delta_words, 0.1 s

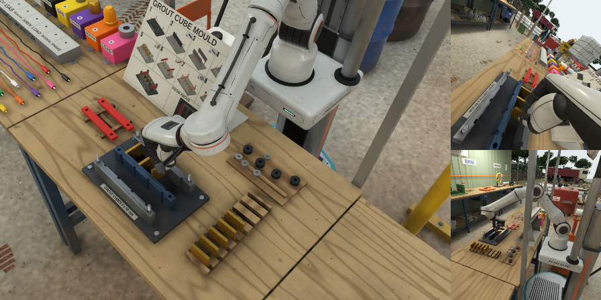R -108 916 706, -6 100 5, -67 -8 74, 0, tips 22 53 176, 23 77 178, 9 64 90, -14 61 79, -31 59 72. Base. Camera 1011, 6 77 64, 100 -7 0

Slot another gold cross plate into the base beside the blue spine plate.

R down 20t503517494i503483494m500500500r499500500l501500501 B500500500
